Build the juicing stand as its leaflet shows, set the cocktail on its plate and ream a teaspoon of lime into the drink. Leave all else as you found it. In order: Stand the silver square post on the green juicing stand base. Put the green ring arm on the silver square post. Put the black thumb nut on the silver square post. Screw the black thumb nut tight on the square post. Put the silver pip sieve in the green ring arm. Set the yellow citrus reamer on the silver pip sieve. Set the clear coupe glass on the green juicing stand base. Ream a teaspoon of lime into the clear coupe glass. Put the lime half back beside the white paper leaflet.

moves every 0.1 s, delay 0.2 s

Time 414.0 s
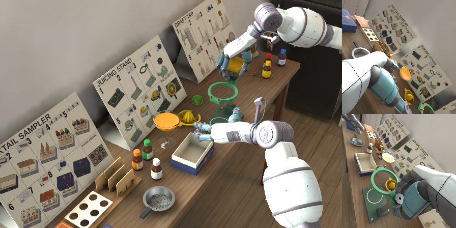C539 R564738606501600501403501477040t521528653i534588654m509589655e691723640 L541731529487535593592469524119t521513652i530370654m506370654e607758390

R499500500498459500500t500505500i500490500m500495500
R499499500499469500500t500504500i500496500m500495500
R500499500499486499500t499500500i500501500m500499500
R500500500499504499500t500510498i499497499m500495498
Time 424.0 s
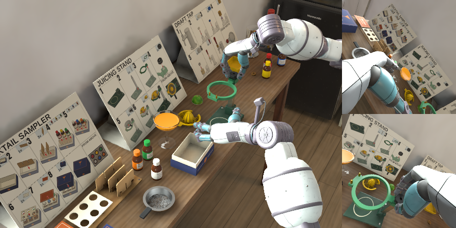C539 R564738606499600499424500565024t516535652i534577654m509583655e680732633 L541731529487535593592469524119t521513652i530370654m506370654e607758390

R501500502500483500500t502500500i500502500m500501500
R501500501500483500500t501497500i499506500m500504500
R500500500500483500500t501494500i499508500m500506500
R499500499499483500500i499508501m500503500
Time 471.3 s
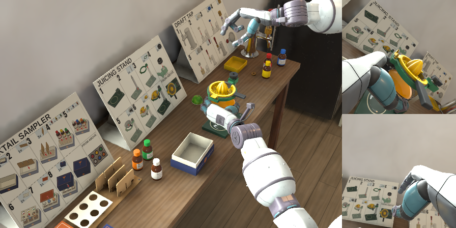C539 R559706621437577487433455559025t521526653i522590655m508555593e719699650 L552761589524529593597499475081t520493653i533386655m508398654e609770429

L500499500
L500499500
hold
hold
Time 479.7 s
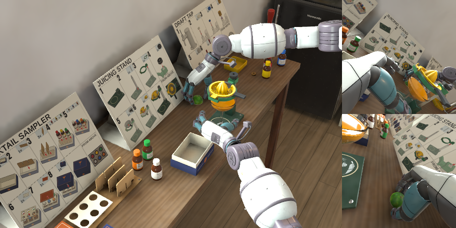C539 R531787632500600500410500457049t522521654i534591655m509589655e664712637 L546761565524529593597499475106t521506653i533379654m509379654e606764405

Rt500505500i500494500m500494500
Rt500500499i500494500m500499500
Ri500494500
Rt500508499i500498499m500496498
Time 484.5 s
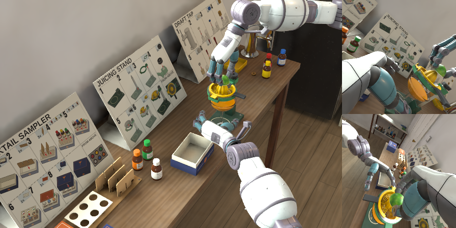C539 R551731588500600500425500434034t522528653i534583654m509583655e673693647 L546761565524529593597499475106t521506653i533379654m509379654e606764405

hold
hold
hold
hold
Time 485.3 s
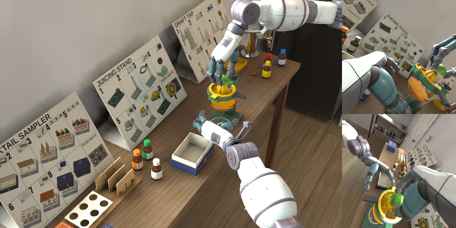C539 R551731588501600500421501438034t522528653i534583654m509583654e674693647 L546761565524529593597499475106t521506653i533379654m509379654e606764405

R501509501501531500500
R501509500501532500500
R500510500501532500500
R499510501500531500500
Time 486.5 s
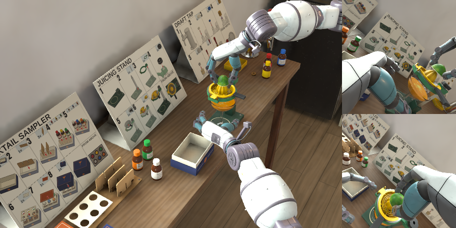C539 R551731588501600500401501515034t522528653i534582654m509583654e673695646 L547761565524529593597499475106t521506653i533379654m509379654e606764405

R499510501499469500500
R499510501499468500500
R500510502499468499500
R500510502499469499500
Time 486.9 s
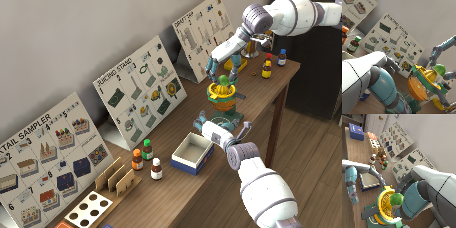C539 R551731588500600501405500470034t522528653i534582654m509582654e676694648 L547761565524529593597500475106t521506653i533379654m509379654e606764405

R499510501499470499500
R499510501499489499500
R499510502499513499500
R500510501500527499500
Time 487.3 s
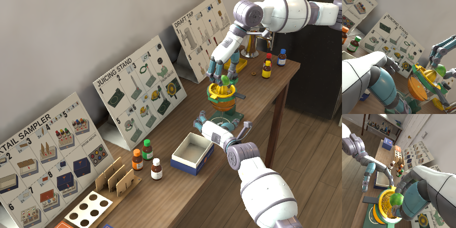C539 R551731588500600500421500438034t523528653i534582654m509582654e674695647 L547761565524529593597499475106t521506653i533379654m509379654e606764405

R501510501500531500500
R500510501501531500500
R500511501501531500500
R499511501500532499500
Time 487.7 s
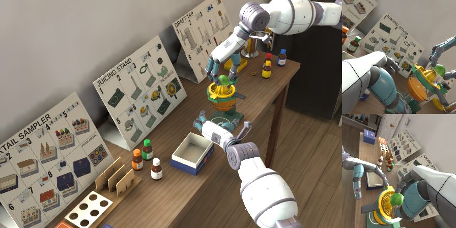C539 R551731588500600500404500472034t521528653i534582654m509582654e676694647 L547761565524529593597500475106t521506653i533379654m509379654e606764405

R499510501500532499500
R500510500501532499500
R500511500501530500500
R500511500501511500500
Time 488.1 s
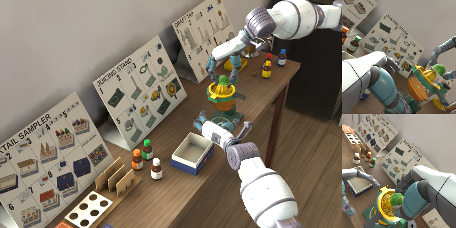C539 R551731588501600499401501517034t521528653i534582654m509582654e674696646 L547761565524529593597500475106t521506653i533379654m509379654e606764405

R500511501501487499500
R500510501501473498500
R500511501500469499500
R500511501499468499500
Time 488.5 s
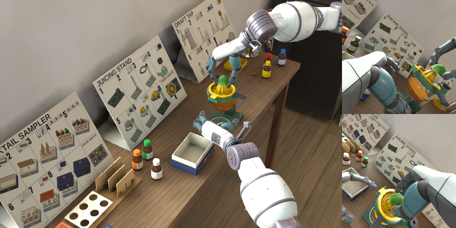C539 R551731588500600500401500515034t522528653i534582654m509582654e673696646 L547761565524529593597500475106t521506653i533379654m509379654e606764405

R500511502499468499500
R499511502499468499500
R499510502499469499500
R500511502499469499500
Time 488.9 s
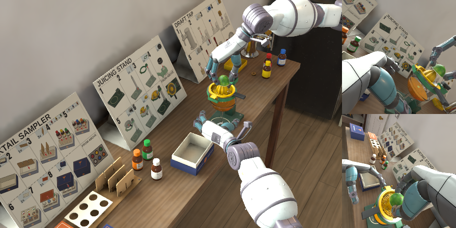C539 R551731588500600501405501470034t523528653i534582654m509582653e676695647 L547761565524529593597500475106t521506653i533379654m509379654e606764405

R500511502499469499500
R499511501499478499500
hold
R500511501499498499500
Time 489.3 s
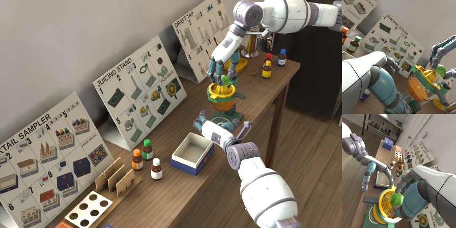C539 R551731588500600501424500435034t523528653i534582654m509582653e673696646 L547761565524529593597500475106t521506653i533379654m509379654e606764405

R500510501
hold
hold
hold
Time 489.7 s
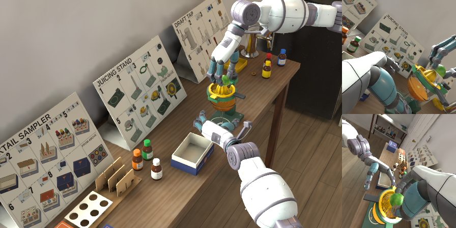C539 R551731588500600500425500434034t523528653i534582654m509582653e673697646 L547761565524529593597500475106t521506653i533379654m509379654e606764405

R500502501
R499493504
R492488517500502500500
R485486533500504500500
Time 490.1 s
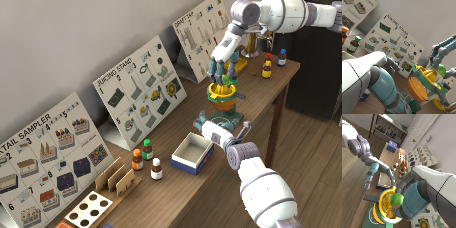C539 R551731589501600500425500434034t522528653i534582654m509582654e673696646 L547761565524529593597499475106t521506653i533379654m509379654e606764405

R480498544500505500500
R479512548500505500500
R479526546500505500500e494504497
R480533543500505500500
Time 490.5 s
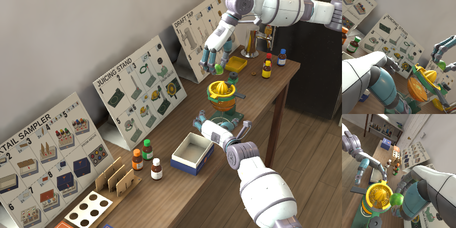C539 R544728603500600500421500438034t522528653i534582654m509582654e671695646 L546760565524529593597500475106t521506653i533379654m509379654e606763405

R483539538501505500500 L500501500
R485544533501505500500
R488549527501505501500
R490553522501505501500
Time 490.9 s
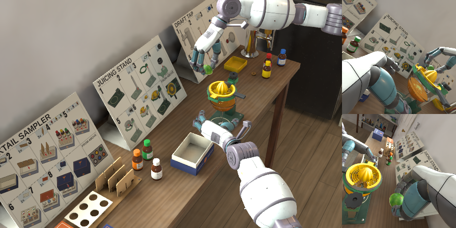C539 R537742620501600499417501444034t522528653i534582654m509582654e668698644 L546761565524529593597500475106t521506653i533379654m509379654e606764405

R493556518501506501500e498517494
R494556513501505501500
R496555508501505500500
R498552504501505500500
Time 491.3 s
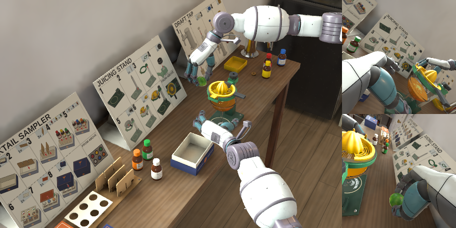C539 R533763629501600499413500451034t522528653i534582654m509582654e666705641 L546761565524529593597500475106t521506653i533379654m509379654e606764405

R499541502
R500529501500502501500
R500515500
hold
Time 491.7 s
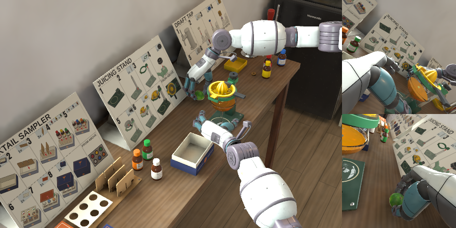C539 R532782631501600499411501455034t522528653i534582654m509582654e664713637 L546761565524529593597499475106t521506653i533379654m509379654e606764405

hold
hold
hold
hold
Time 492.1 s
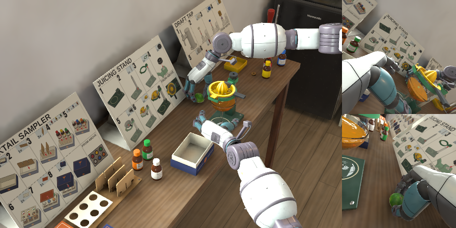C539 R532784631500600499410500456034t522528653i534582654m509582654e665715636 L546761565524529593597500475106t521506653i533379654m509379654e606763405

R500501500
hold
hold
R500501500
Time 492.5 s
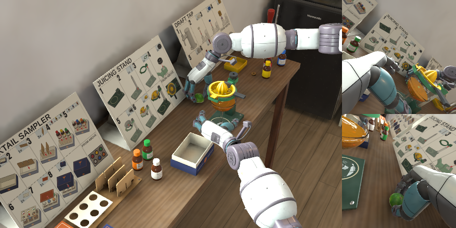C539 R532785631500600499410500456034t522528653i534582654m509582654e665715636 L546761565524529593597499475106t521506653i533379654m509379654e606763405

R500502500
R500504500
R500505500
R500506500
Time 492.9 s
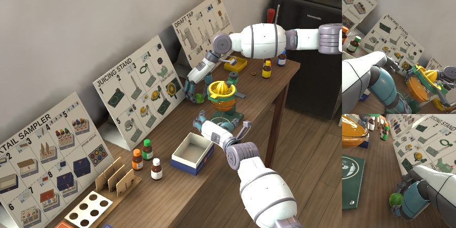C539 R532785631500600499410500456034t522528653i534582654m509582654e664715636 L546761565524529593597499475106t521506653i533379654m509379654e606763405

R500505499
R500504499
R500503500
R500500500
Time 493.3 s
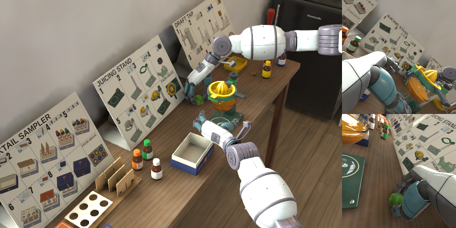C539 R532787631500600499410500456034t522528653i534582654m509582654e664716636 L546761565524529593597499475106t521506653i533379654m509379654e606763405

hold
hold
hold
hold
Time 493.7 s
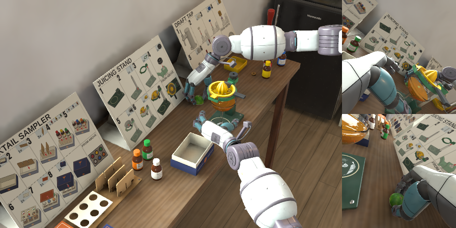C539 R532787631501600499410500456034t522528653i534582654m509582654e664716636 L546761565524529593597499475106t521506653i533379654m509379654e606764405

hold
hold
Rt502517497i499493499m499491497
R501500500t500505499i500498499m500497499
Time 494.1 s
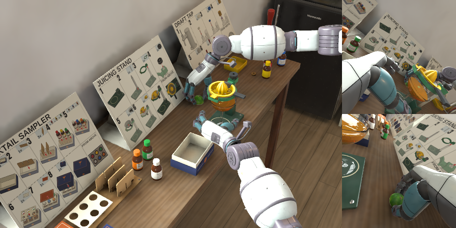C539 R532787631500600499410500456034t522528653i534582654m509582654e664716636 L546761565524529593597499475106t521506653i533379654m509379654e606763405

Rt500499500i500501500m500501500
hold
Rt500500499m500501500
Rt500500499i500501500m500501500
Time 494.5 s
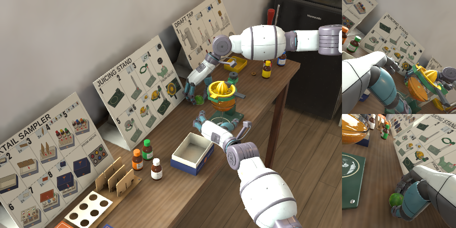C539 R532787631500600499410500456038t522526653i534584654m509584654e664716636 L546761565524529593597499475106t521506653i533379654m509379654e606763405

Rt500498500i500503500m500503500
Rt500494501i500509500m500510500
Rt499491500i499512500m500515499
Rt499495500i500509500m500510500
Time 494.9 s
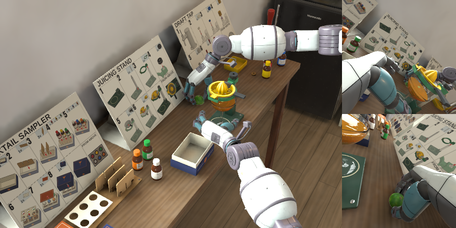C539 R532787631500600499410500456045t522523653i534588654m509588654e664716636 L546761565524529593597499475106t521506653i533379654m509379654e606763405

Rt499499500i500504500
Rt500502500m500499500
Rm500499500
Rm500499500
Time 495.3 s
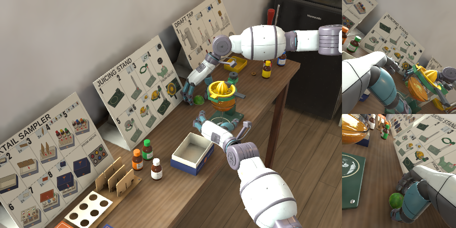C539 R532787631500600499410500456058t521518653i534597654m509598654e664716636 L546761565524529593597499475106t521506653i533379654m509379654e606763405

hold
hold
hold
hold
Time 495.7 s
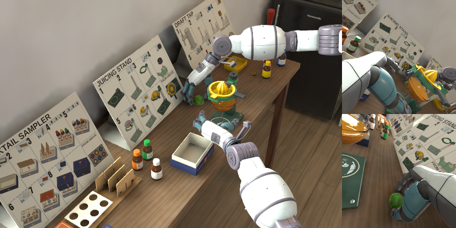C539 R532787631500600499410500456057t521519653i534597654m509597654e664716636 L546761565524529593597499475106t521506653i533379654m509379654e606763405

hold
hold
R500491500 L498499492
R500481500501500500500 L496498483
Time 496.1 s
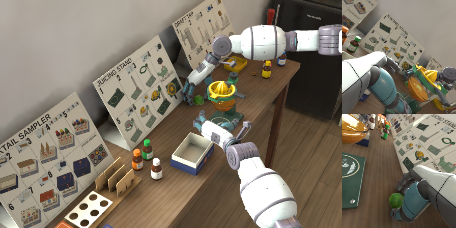C539 R532787631500600499410500456057t521519653i534597654m509597654e664716636 L546761565524529593597499475106t521506653i533379654m509379654e606763405

R502466499502500504500 L492493471
R505457497503499509500t500498500i500502500m500502500 L491488463t500501500i500498500m500498500
R511450497504499513500t500494500i500506500m500506500 L490480461t500505500i500498501m500495500
R515448495504498516500t500491500i500509500m500509500e542484519 L492476465t501508499i500496501m500492500
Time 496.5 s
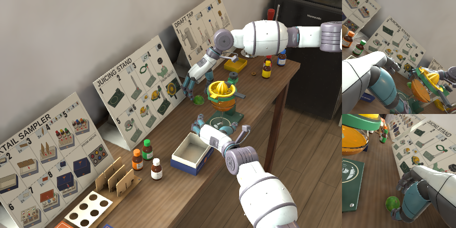C539 R532777631497600501410497456057t521519653i534597654m509597654e667713638 L544759557524529593597499475106t521506653i533379654m509379654e605761399

R518449494505498518500t500489500i500510500m500510500e545483519 L495478476i500497500m500493500
R519450493505497518500t500489500i500511500m500511500e546483516 L498483488i500494499
R521453492505497518500t500489500i500511500m500511500 L499492496
R522451492505497518500t500489500i500511500m500511500
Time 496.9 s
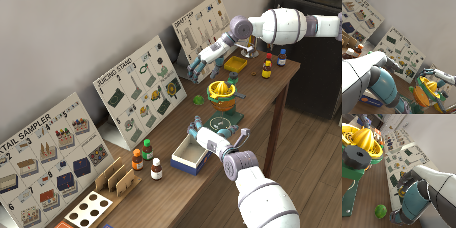C539 R537755629473596509414480453077t521509653i534607654m509607654e683707646 L541750544524529593597500475119t522513652i534375655m509371654e602752385

R524453491505497518500t500488500m500511500 L500500500
R524453491504498518500i500511500m500511500
R524452491504498515500t500490499i500511499m500511500
R524453490503498510500
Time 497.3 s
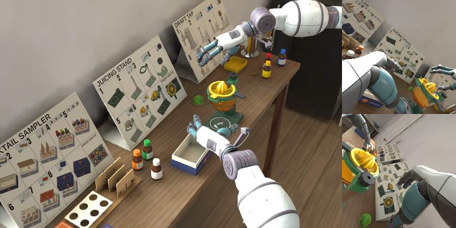C539 R546734626449584515424463447105t521494653i534620654m509621654e702699650 L541748543524529593597499475119t522514652i534370654m509370654e601750384

R523455491501499505500
R520459492
R516468494
R511478496
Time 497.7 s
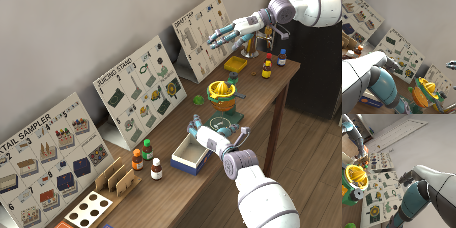C539 R555714622438577517430455445119t521487652i534629654m509630654e716690652 L541748543524529593597500475119t522514652i534370654m509370654e601750384

R505490498
hold
hold
hold
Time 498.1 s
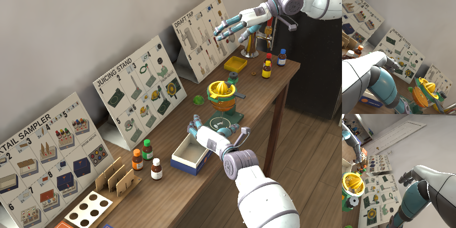C539 R559706620438577516430455445119t521487652i534630654m509630654e721685653 L541748543524529593597499475119t522514652i534370654m509370654e601750384

L500500500
hold
hold
hold
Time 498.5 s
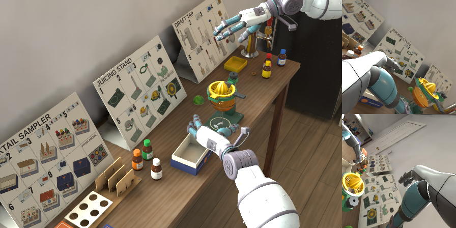C539 R559706620438577516430455445119t521487652i534630654m509630654e720685653 L541748543524529593597499475119t522514652i534370654m509370654e601750384

R500500500
hold
hold
hold
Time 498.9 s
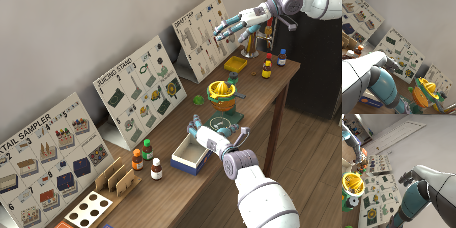C539 R559706620438577516430455445119t521487652i534630654m509630654e720685653 L541748543524529593597499475119t522514652i534370654m509370654e601750384

hold
hold
hold
hold
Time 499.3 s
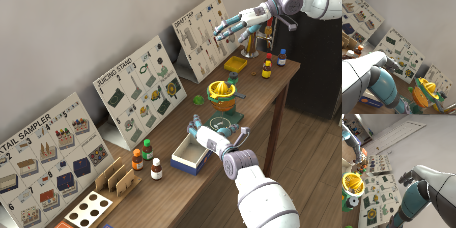C539 R559706620438577516430455445119t521487652i534630654m509630654e720685653 L541748543524529593597499475119t522514652i534370654m509370654e601750384

hold
hold
hold
hold
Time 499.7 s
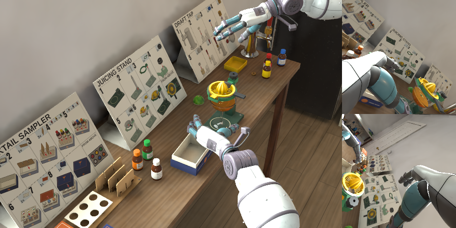C539 R559706620438577516430455445119t521487652i534630654m509630654e720685653 L541748543524529593597499475119t522514652i534370654m509370654e601750384

hold
hold
hold
hold
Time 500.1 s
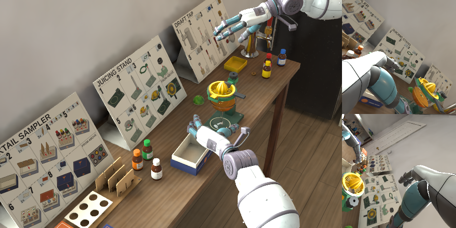C539 R559706620438577516430455445119t521487652i534630654m509630654e720685653 L541748543524529593597499475119t522514652i534370654m509370654e601750384

done
